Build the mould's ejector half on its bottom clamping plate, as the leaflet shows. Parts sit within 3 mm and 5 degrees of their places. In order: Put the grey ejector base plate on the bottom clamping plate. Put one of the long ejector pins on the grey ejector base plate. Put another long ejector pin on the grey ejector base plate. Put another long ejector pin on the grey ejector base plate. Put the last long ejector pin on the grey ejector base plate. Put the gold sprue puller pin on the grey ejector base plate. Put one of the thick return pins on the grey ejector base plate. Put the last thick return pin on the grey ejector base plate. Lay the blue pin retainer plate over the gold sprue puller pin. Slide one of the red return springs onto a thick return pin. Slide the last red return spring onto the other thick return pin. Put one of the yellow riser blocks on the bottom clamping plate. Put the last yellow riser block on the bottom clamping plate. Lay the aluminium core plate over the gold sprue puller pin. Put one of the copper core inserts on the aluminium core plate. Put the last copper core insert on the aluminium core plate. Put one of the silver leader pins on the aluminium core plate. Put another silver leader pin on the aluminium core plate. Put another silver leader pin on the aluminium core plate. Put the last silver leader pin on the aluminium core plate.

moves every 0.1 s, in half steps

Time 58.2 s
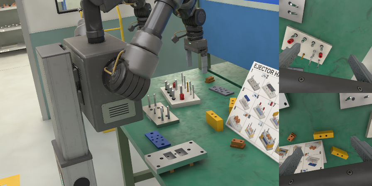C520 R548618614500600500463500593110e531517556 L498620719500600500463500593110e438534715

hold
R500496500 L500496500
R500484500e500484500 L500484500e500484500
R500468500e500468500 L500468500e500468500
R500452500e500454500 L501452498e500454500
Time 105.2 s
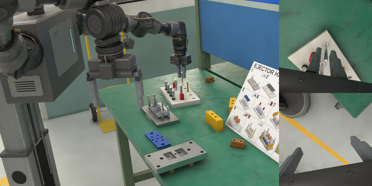C520 R477588466500600500596500470110e423508436 L543668737500600500579500438020e495579696

hold
L500500500
hold
hold
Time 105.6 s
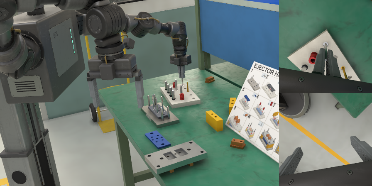C520 R477588466500600500596500470110e423508436 L543668737500600500579500438006e495579696

hold
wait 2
L500468498
L497438494
L485414472
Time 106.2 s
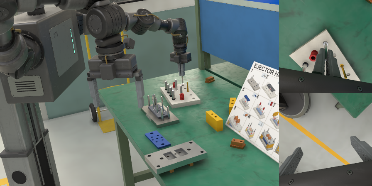C520 R477588466500600500596500470110e423508436 L543662737500600500579500438006e495574698

L472412446
L461424420
L452452403
L446484392
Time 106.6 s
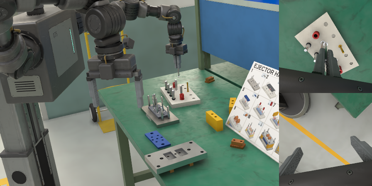C520 R477587466500600500596500470110e423508436 L536648724501600501579500438006e479560715

L445506388e454496535
L444518386e469502518
L442520385e484504513
L444522386e496506503
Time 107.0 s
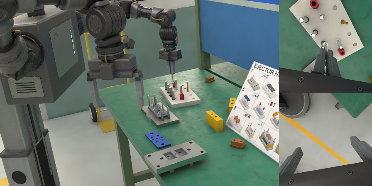C520 R477587466500600500596500470110e423508437 L526650702500600501578500438006e472559720

L442526387e509508496
L443530387
L443530387
L447530390
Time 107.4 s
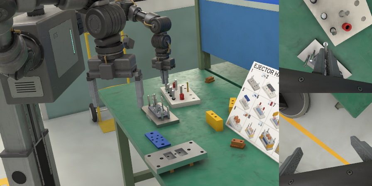C520 R477588466500600500596500470110e423508437 L515655681500600501579500438006e475561718

L448530392
L455532411
L465530433
L481520465e523506480
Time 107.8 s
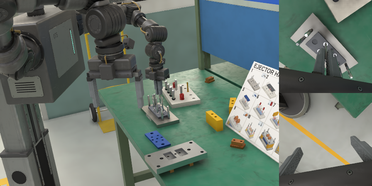C520 R477588466500600500596500470110e423508437 L507661663500600500579500438006e483566712

L491510485e510502490
Le502500498
hold
hold
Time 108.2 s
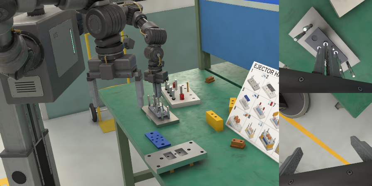C520 R477588466500600500596500470110e423508437 L506662661500600500579500438006e484566711

L502504500
L502512500
L500514500
L500514502
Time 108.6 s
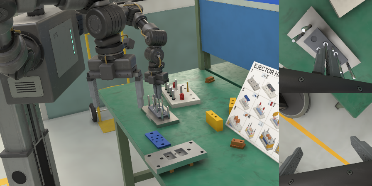C520 R477588466500600500596500470110e423508437 L506664661500600500579500438006e484567710

hold
hold
hold
L500500500502500500511
hold
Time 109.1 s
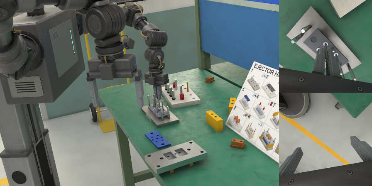C520 R477588466500600500596500470110e423508437 L506665661500600500579500438006e484568710

hold
hold
L500494500
L500474500
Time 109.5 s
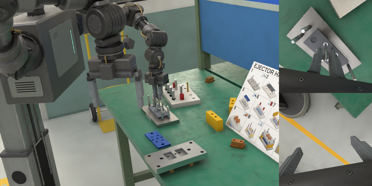C520 R477588466500600500596500470110e423508437 L506665661500600501579501438017e485567710

L500446500
Re500500502 L500418500e488454512
L505404505500498500500e488434514
L522418529500492500500e481442516
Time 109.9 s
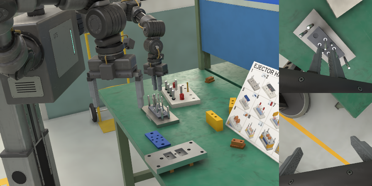C520 R477588466500600500596500470110e423508437 L506651662500600500579500438017e483560712

L542444551500484500500e475458519
L558484573500478500500e477486517
L565516579500476500503e486502511
L569534585500476500500e493512507
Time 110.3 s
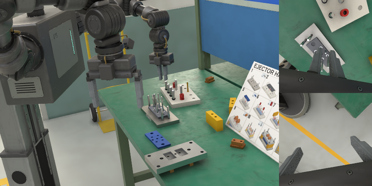C520 R477588466500600500596500470110e423508437 L516646674500600500586500449017e479555715

L568538583500476500500e504514497
L566536581500476500500
L565536579500476500500
L568536581502474498500
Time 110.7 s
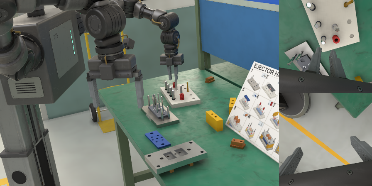C520 R477588466500600500596500470110e423508437 L529653690499600499593500464020e480558714

L568538581502476498500
L568536581502476498500
L563534578502478500500
L552528564502482500500
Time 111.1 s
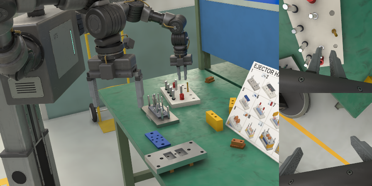C520 R477587466500600500596500470110e423508437 L542659706500600499598500480020e487563708

L539520544502486500500
L520512523
hold
L500502502
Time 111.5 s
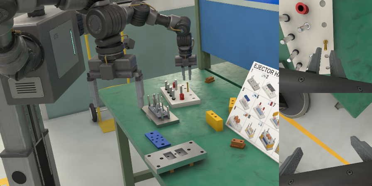C520 R477588466500600500596500470110e423508437 L547662711500600500599500486020e492566702

L500498500500500498500
hold
hold
hold
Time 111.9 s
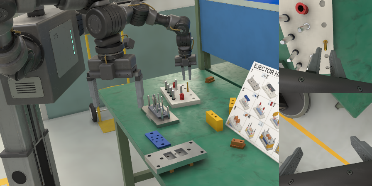C520 R477588466500600500596500470110e423508437 L547662711500600500599500486020e492566703

L500524500
L500544500
L500556500
L502548500
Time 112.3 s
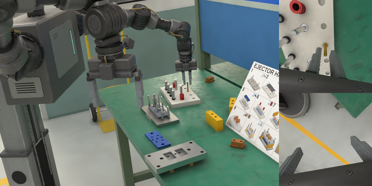C520 R477588466500600500596500470110e423508437 L547670711500600500599500486020e493570701

L500530500
hold
hold
L498500498500500500480
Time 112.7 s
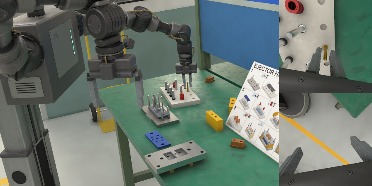C520 R477588466500600500596500470110e423508437 L547673712500600500599500486020e494573700

hold
hold
hold
hold
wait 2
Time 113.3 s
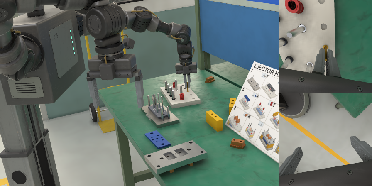C520 R477588466500600500596500470110e423508437 L547673711500600500599500486006e494573700

hold
L500470500
L495438495e486452523
L483414477500496500500e473434540
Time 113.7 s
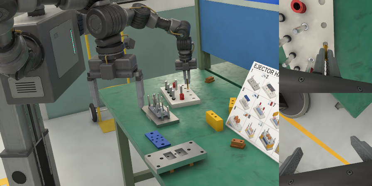C520 R477587466500600500596500470110e423508437 L547665711500600500599500486006e492569702

L465412456500494502500e460434548
Re498506500 L447426432500490502500
L436442416500488502500e455468543
L430458405498488500500e458480536
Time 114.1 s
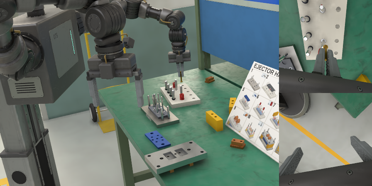C520 R477587466500600500596500470110e423508437 L537652697500600501600500493006e484558711

L428474406498488500500
L427476402498488500500
L427476402498488502500
L427476402498488502500e503484495
